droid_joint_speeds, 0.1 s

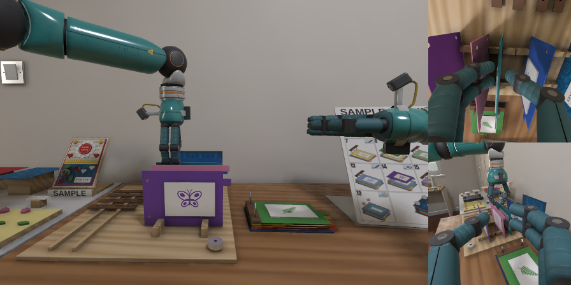R joints 85 11 -5 46 106 -82 13, 599 124 214, -21 98 0, 98 21 0, 26, tips 0 -22 146, 12 21 146, -12 21 147. L joints 100 90 -75 89 -80 86 57, 527 426 127, 1 0 -100, 83 56 0, 13, tips 0 16 145, 12 -14 147, -12 -14 147. Torso joints 400. Base. Head 36 4. Camera 173 53 213, 81 58 -8, 58 -81 0

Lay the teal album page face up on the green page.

[0.00, 0.00, 0.00, 0.00, 0.00, 0.00, 0.00, 0.79, 0.000, 0.000, 0.000, 0.000, 0.000, 0.000, 0.000, 0.000, 0.000, 0.00, 0.00, 0.00, 0.00, 0.00, 0.00, 0.00, 0.97, 0.000, -0.020, 0.000, 0.000, 0.027, 0.000, 0.000, 0.029, 0.000, 0.000, 0.000, 0.000, 0.00, 0.00, 0.00]
